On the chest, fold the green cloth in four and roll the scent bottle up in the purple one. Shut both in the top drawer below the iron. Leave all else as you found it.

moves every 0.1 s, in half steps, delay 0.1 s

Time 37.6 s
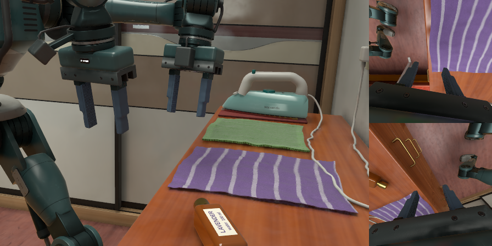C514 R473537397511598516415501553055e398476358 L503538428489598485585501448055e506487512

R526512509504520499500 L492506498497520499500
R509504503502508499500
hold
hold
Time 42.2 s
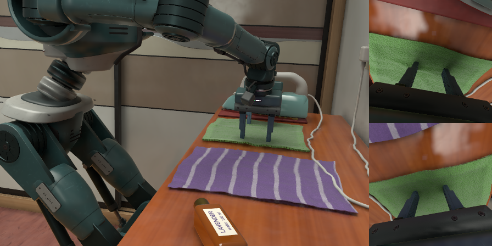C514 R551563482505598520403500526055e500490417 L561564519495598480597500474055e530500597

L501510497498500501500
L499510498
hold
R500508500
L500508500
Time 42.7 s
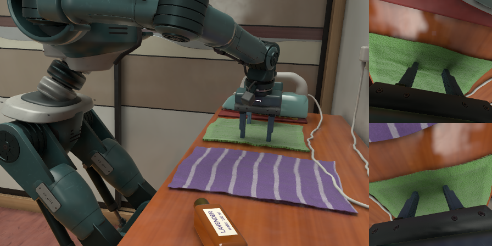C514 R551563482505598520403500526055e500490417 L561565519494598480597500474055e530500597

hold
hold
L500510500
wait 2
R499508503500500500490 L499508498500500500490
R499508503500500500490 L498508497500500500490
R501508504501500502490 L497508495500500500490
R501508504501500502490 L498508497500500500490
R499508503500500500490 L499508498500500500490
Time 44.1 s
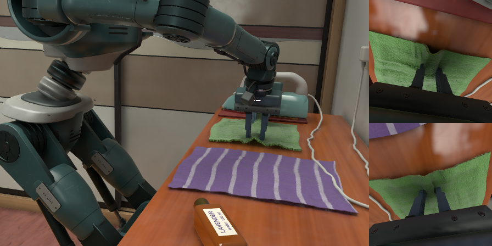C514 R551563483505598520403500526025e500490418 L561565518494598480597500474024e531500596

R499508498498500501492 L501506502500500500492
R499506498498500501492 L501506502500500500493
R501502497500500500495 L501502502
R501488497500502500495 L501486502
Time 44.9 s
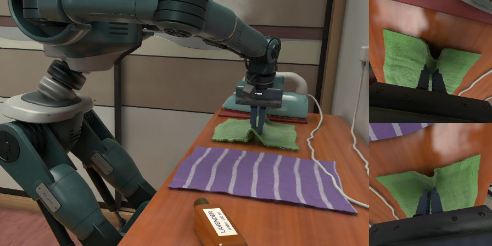C514 R552557483506598520404500526006e500487417 L561559518494598480597500474008e531498596

R515416490 L513416491
R518414487 L518414487e511462485
R521414488 L520416486e512462482
R516434489 L515432490e510468483
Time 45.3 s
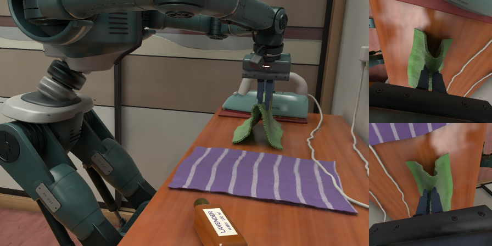C514 R555540481506598520403500526006e500479416 L564541516494598480597500474008e533491594

R510458493 L510458493
R505480497 L505480497
R503494501
hold
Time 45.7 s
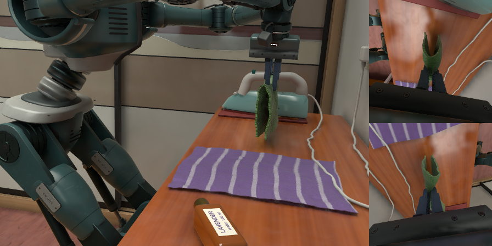C514 R557530479505598520403500526006e499474417 L566531514494598480596500474008e535486591

hold
hold
L500500500
hold
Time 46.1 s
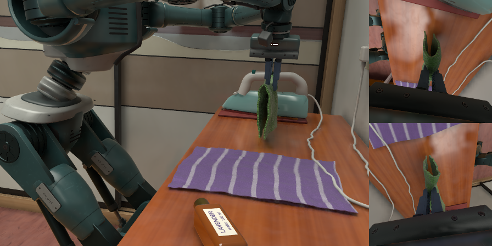C514 R557530479505598520403500526006e499474417 L566531514494598480596500474008e534486592

hold
hold
hold
R493508500499500496500 L494508502499500496500
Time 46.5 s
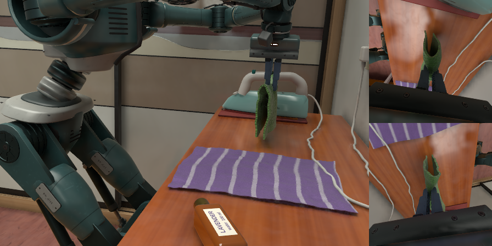C514 R557530479505598520403500526006e499474417 L566531514494598480596500474008e534486592

R482518503498500490500 L485518503498500490500
R470532506495500482500 L471534508495500482500
R461542510493500476500 L461544510493500476500
R451550514493500473500 L450552513492500471500
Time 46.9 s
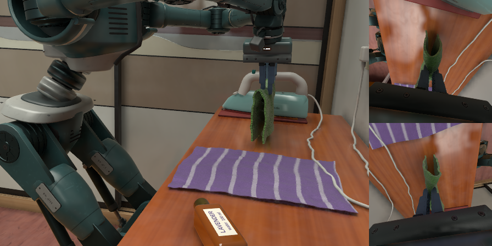C514 R554533480513598518404508526006e498474414 L563535515501598478596493474008e532488596

R446550513494500470500 L448550512493500469500
R446550513494500470500 L448550512494500470500
R444550514493500473500e501502502 L446548513492500471500
R446548513493500476500e506510505 L447546515493500476500
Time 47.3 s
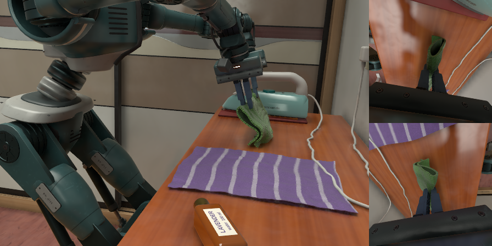C514 R543544483534593512408530525005e495475409 L553545517523594473592470475008e525493607

R447542515494498477500e510522510 L449542514494500477500
R449536514496500481500e511530512 L451536510495500482500
R453532513497500485530e513526518 L452532511495500486528
R459526511498500490500e511522516 L459526511498500490500
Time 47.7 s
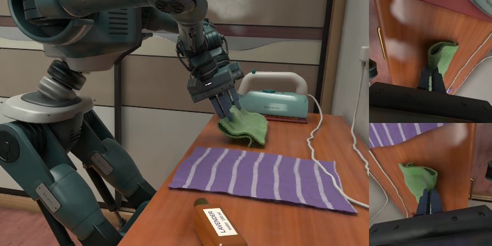C514 R532553486548587509414546523005e497479411 L542555520538587468586455477007e519498613

R467520508497500492500e509524513 L469518507499500491500
R479508505e506512508 L479510505
R487502502 L488502504499500498500
R491498501 L492498503
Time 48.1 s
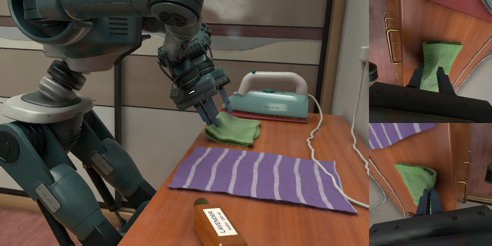C514 R525557488554584507417551522007e499483414 L535559522543584467583449478035e516502615

R493496500 L492496503
R492488503502500506500 L493488507502500506500
R492476503504500512500 L493478515505500514500
R490462502506500523500 L493464522508500522500
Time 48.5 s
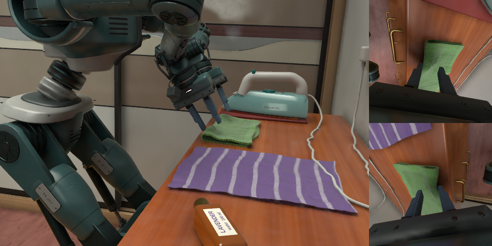C514 R524556488553585507416550522035e499482414 L533557523542585467584450478035e516501616

R488452504506500530500 L493452529509500530500
R492448503506494533500 L492444535508500533500
R496450505502486530535 L490442538510500532500
R509460506495470525500 L487446541511498526500
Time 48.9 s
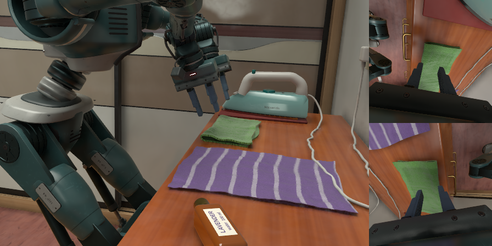C514 R521547489535593512408532523035e496475410 L532548529525593472592468476035e513493620

R521474505488454521500 L487450545512498521500
R529484507483442517500 L488452550511498516500
R533488506482436513500 L489452551513498515500
R535488505481434511500 L488452552513496515500
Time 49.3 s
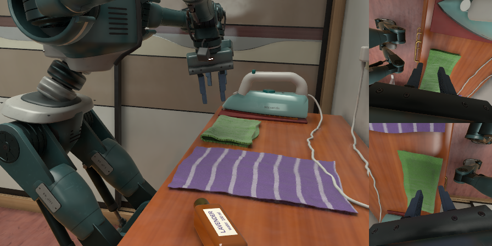C514 R525540490516598512402517492041e496471412 L529536539510597480596485474035e509487624

R536488502481434511500 L489454551512498514500
R533490509482436510500 L492458552508498512500
R530494516486434507500 L496462551507498510500
R524496527491432504500 L502470552501498509500
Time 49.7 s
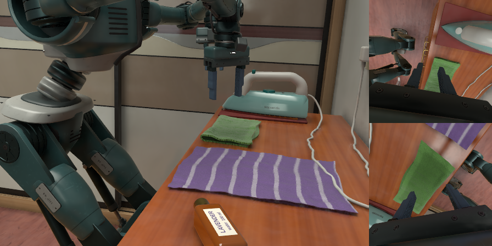C514 R532538491503600504416504447070e501471421 L527526550501599488597496475035e504484627

R519498535496432501500 L509474555496500505500
R516498540499434498500 L510480554494500502500
R515500539500438500500 L510484549494500502500
R512500531500452500500 L509488538494500502500
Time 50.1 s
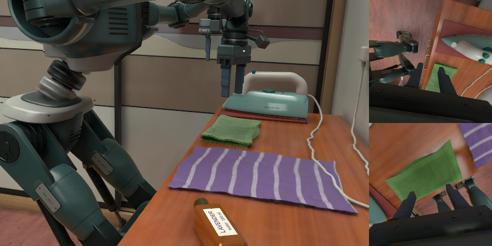C514 R536537498500600500451500413070e505473430 L529520561497599486597500476035e494483632

R506500520500470500500 L505492525
R504500509500486500500 L502496510498500501500
hold
R500500500
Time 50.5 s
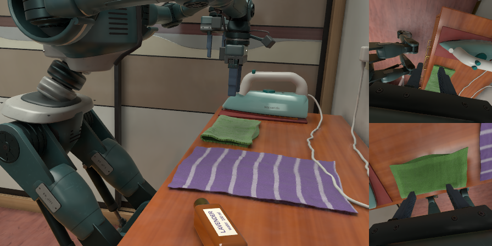C514 R538537503499600500474500404070e506474435 L530518567496598483597500476035e489483635

hold
hold
hold
R501512502
R502526503
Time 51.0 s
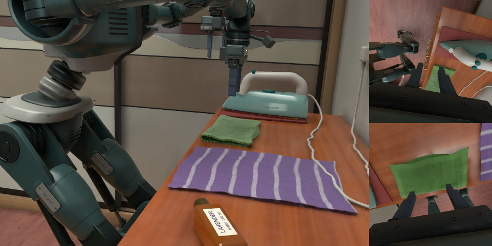C514 R538537503500600500474500404070e506474435 L530518566495598483597500476035e489483635

R505548504
R506564505502502499500
R506574505
R507576507500504500500e504534517
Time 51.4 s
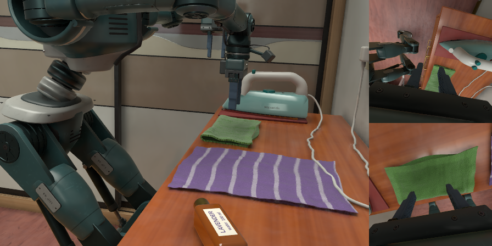C514 R539548504500600500473500404070e507479437 L530518566495598483597500476035e489483635

R506566505
R504552502
R500536500
R501522502502500499460
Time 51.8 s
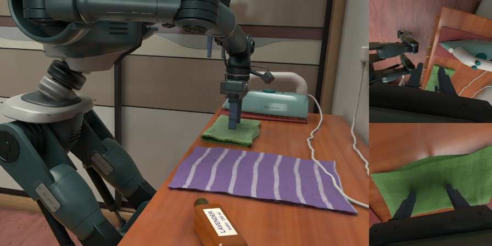C514 R540561504499600500471500404070e507486440 L530518566496598483597500476035e489483635

R503510501499500498460
R504506499499500498490
R505506497500500500490
R505506497500500500490
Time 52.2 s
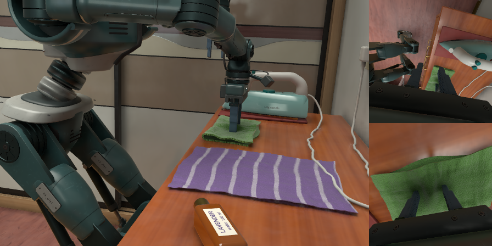C514 R541563505501600500471500404056e508488440 L530518566496598483597500476035e489483635

R505506497500500500490
R502506499500500500490 L501500502
R501506497500500500490
R501506497498500501490
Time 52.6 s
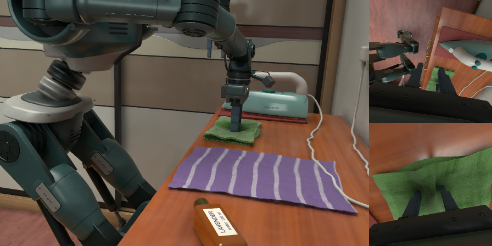C514 R542563504501600500471500404039e508488440 L530518567496598483597500476035e489483635

R499506498498500501490
R499506498500500500490
R499506498500500500490
R499504498501500502490
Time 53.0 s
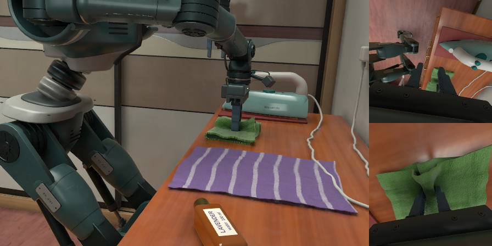C514 R542563504501600500471500404020e508488440 L530518567496598483597500476035e489483635

R500498500501500502492
R501488502501500502492
R501468504502500499494
R501448509502500499495
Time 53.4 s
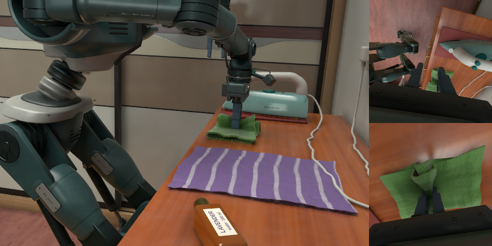C514 R542561505500600501471501404009e508487440 L530519567495598483597500476035e489483635

R505434514504502499500
R508430519506504498500
R520428530509508496500
R528428541512512496500
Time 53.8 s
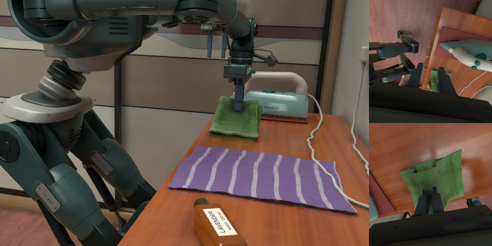C514 R543547508502600504469505405009e507481440 L530518567495598483597500476035e489483635

R536428548514516495500
R537432550515518494500
R531448537511514495500
R520468525508510497500
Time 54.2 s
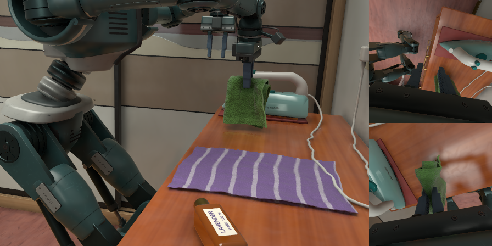C514 R550533517506599513460515410009e508476445 L530518567496598483597500476035e489483635

R509484513
hold
R502500499502502499500
hold
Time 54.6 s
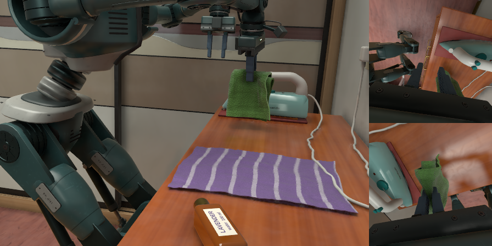C514 R552530520507599515457517411009e508475448 L530518567495598483597500476035e489483635

hold
hold
R495508493502502499500
R491520484506502498500
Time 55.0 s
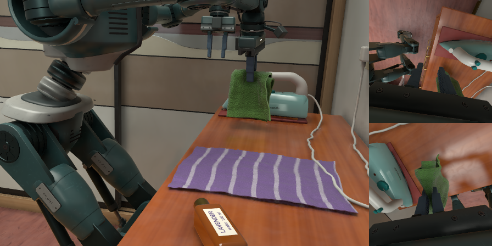C514 R552530520508599515457517411009e508475448 L530518567495598483597500476035e489483635

R487534470509500496500
R482546459515500494500
R477552453520502491500
R475552449525500490500
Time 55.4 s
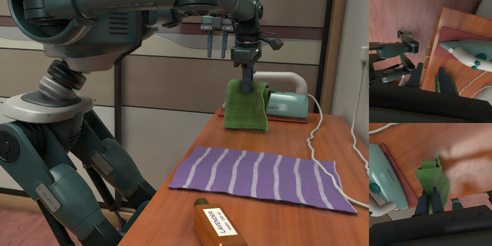C514 R549538513511597523458526413009e507478437 L530518567495598483597500476035e489483635

R474550448526500489500
R475548449526500489500
R475546449526500489500
R476540451525500490500
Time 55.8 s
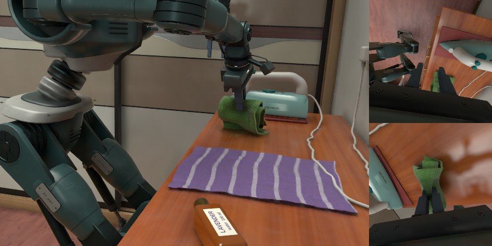C514 R544548502519590540460544419009e500487416 L530518567495598483597500476035e489483635

R478534454522500490500e449532430
R479530459520500491531
R482524466516500491500 L501502494
R487516475511500495500 L505504487500498500465
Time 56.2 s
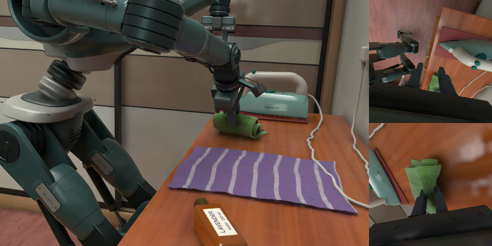C514 R539556492526581553464559427022e489495401 L530518567496598483597500476035e489483635

R493506483 L514508461496494501500
R496500488 L525514434491490501500
R497496492 L534520406488488501500e576500462
R496490491497500502500e499494498 L542522388487486502500e590498450
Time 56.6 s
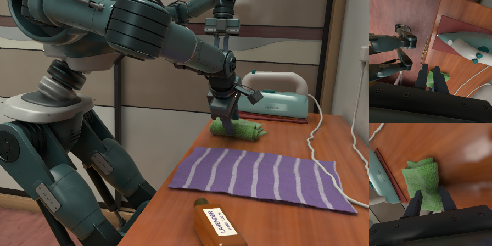C514 R537557489527579555465562429040e484497396 L534521556496598479598500481010e496484632

R492478481491500504500e497478492 L545524379486484500500
R487462470483500507500 L548526379486484500500
R482446456476498512500 L546528380486484500500
R477444443470496513530 L547532382483486500500
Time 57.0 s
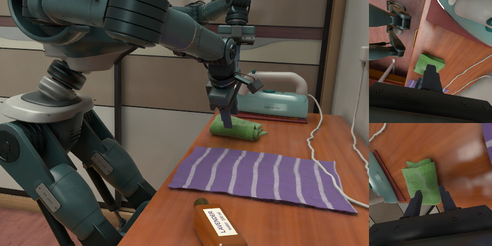C514 R535551484524584548463554424040e483492395 L543526531497595470600500492000e514484620

R475458422466492514500 L548534384482488498500
R471476406463488513500 L548536384482488498500
R471494391463486513500 L548538384482488498500
R471502384463484513500e467472477 L547538385482488498500e542528420
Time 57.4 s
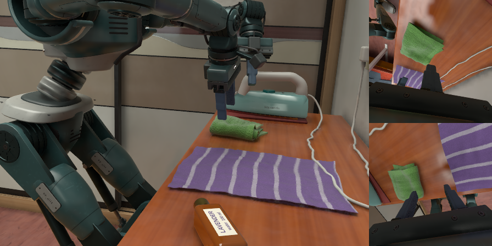C514 R529543467513595527464530411065e480481392 L552534506500591459600500501000e528489603

R471506384465482512500e465476478 L547536385483488497500e537522416
R470510387467484513500e464482476 L548536384483488497500
R474520399477488509500 L549536388484490499500
R480526412485492506500 L548538397484490499500
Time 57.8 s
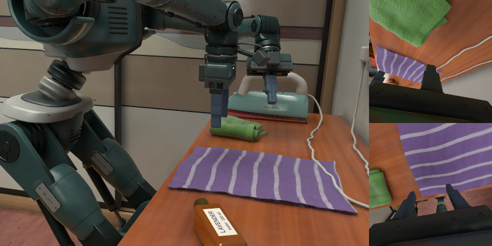C514 R522544444502600505474505404070e473477387 L561542482505586449600500509000e536494585

R483528434 L542536410489492498500
R490524458 L534534430493494497500
R495514479 L524526454
L515518473
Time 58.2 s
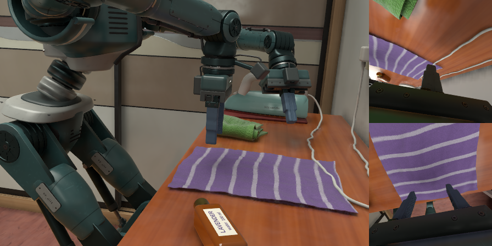C514 R519549431500600501476501403070e465479382 L568550464508582443599500514000e539501568

R499500498 L509506489
R500500500
L501500502
hold
R500502500 L500502500
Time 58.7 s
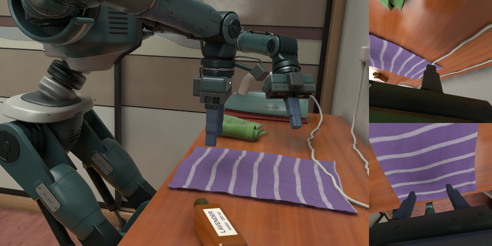C514 R519550431500600500476500403070e464479382 L570551461508582443599500514000e539502564

R500512500 L503512498
R500524500 L508524494
R500538500 L512538492
R500548500 L513546491
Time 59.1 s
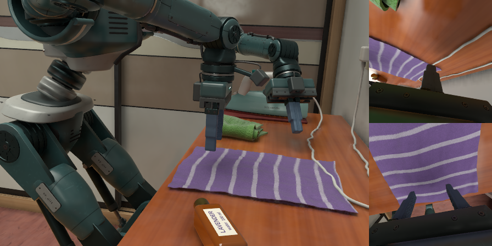C514 R519553431500600500476500403070e465480382 L571554461508582443599500514000e538503563

R498544501 L512544492
R501532502 L510532493
R500520500 L505516494
R500510500 L502508496
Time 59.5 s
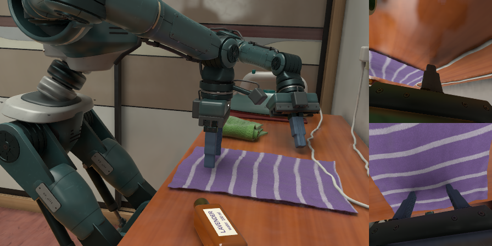C514 R519561431500600500476500403070e466484382 L573563459508582443599500514000e537508559

R500506500 L501506497
R500506500 L499506496
R500506500 L501506494
R500506500 L502504496
